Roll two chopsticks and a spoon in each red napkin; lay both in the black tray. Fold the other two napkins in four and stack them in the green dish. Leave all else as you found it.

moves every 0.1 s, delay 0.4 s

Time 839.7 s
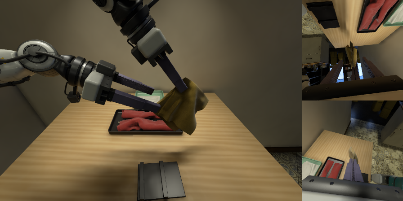C534 R523541325561579509515500401003e542485274 L503548322588546513485500599080e382523271 E500534

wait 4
L500501501
L501502501500500501494
L502504503
L503506504500501502489
L504507504
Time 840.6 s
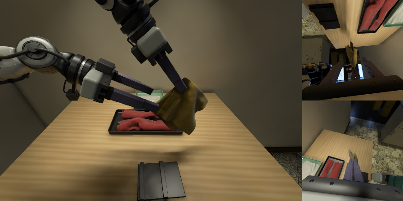C534 R523541325560580508514500401003e543485274 L502548322587548513486500599080e382522271 E500534

L504507504499500502484
L504508504499500502500
L505507504500500502500
L506507503
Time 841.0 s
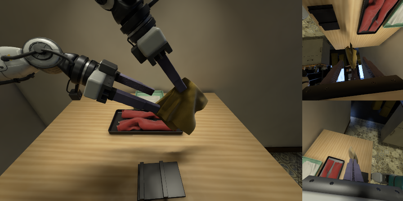C534 R523541325560580509514500401003e543485274 L503550323586549512486500599073e383522272 E500534

L506506502
L507506501
L507505501500500500496
L507506501
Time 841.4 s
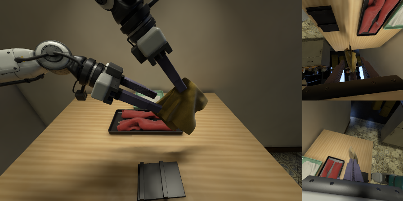C534 R523541325560580509514500401003e543485274 L506553325585552511487500599064e386521275 E500534

L507506501500500500495
L507505501
L507505502
L507505502500500500489
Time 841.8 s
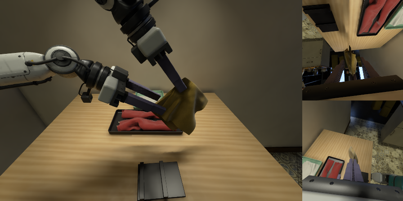C534 R523541325560580508514500401003e543485274 L509556326585552511486500599064e388521277 E500534

L506505502500500500463
L505503502
L503502502
hold
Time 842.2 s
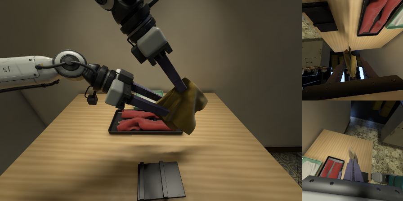C534 R523541325560580509514500401003e543485274 L512558326585552511487500599048e391522280 E500534

hold
L500500500500500500492
hold
hold
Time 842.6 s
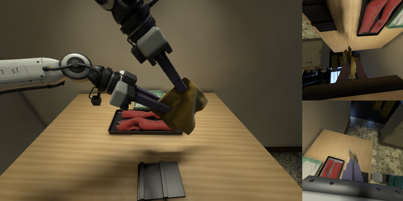C534 R523541325560580508514500401003e543485274 L513560327585552511487500599022e392522281 E500534

hold
L500500499500500500496
hold
hold
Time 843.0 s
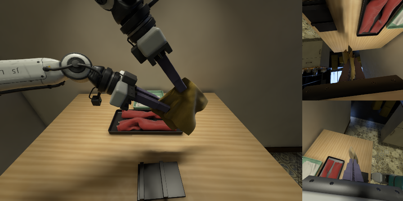C534 R523541325560580508514500401003e543485274 L513560327585552511487500599014e392522281 E500534

L500500501500500500497
L500500501500500500497
L500500500
hold
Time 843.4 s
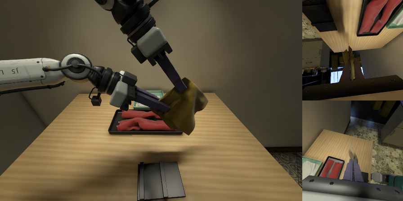C534 R523541325560580508514500401003e543485274 L513560327585552511487500599011e392522281 E500534

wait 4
L501500500
hold
L503501500
L504502500
L504502500
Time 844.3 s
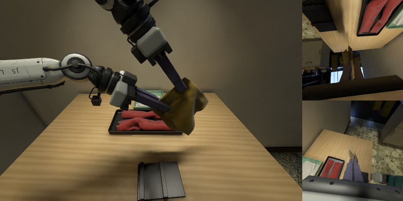C534 R523541325560580508514500401003e543485274 L514560327585552511487500599010e392522281 E500534

L504502500500499499500
L504502499
L505502499
L505502500
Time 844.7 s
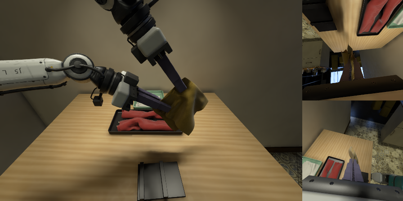C534 R523541325560580508514500401003e543485274 L515560327585552511487500599010e393522281 E500534

L504502501
L503501500
hold
hold
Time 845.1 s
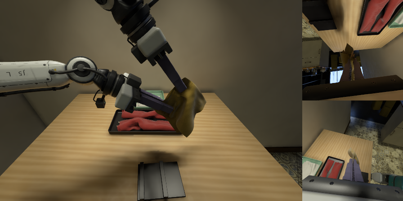C534 R523541325560580508514500401003e543485274 L517561327585551512486500599009e394521282 E500534

L500501500
hold
hold
hold
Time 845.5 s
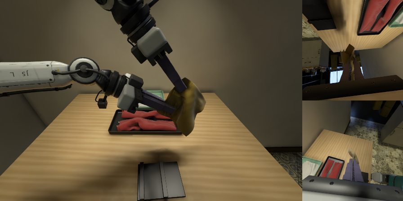C534 R523541325560580508514500401003e543485274 L518561327585551512486500599009e395521283 E500534

hold
L500500500500500500504
L500500500500500500506
hold
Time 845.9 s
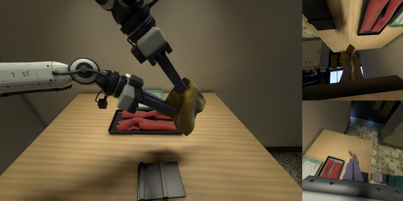C534 R523541325560580508514500401003e543485274 L518562327585551512486500599009e395521283 E500534

hold
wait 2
L500499500
L499499500500500500504
L498499499
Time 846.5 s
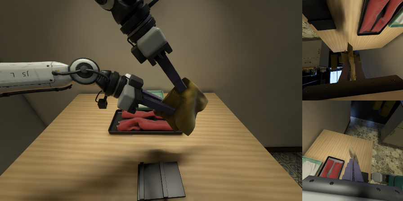C534 R523541325560580508514500401003e543485274 L518562327585551512486500599015e395521283 E500534

L497499499500500500503
L497499499
L497499499
L497499499
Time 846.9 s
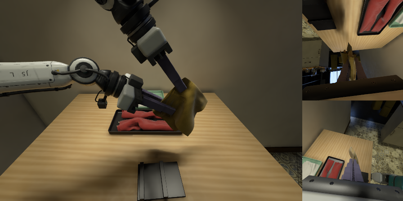C534 R523541325560580508514500401003e543485274 L517561327585551512486500599019e394521282 E500534

hold
hold
hold
hold
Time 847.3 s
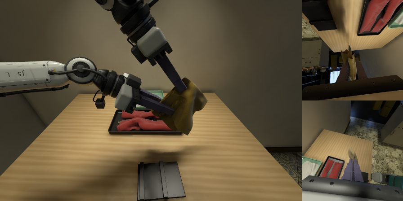C534 R523541325560580508514500401003e543485274 L516561326585551512486500599022e393521282 E500534

hold
hold
hold
hold
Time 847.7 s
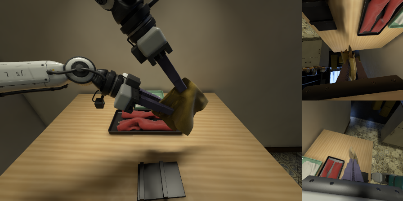C534 R523541325560580508514500401003e543485274 L516561326585551512486500599022e393521282 E500534

hold
hold
hold
hold
L500499500501500501493
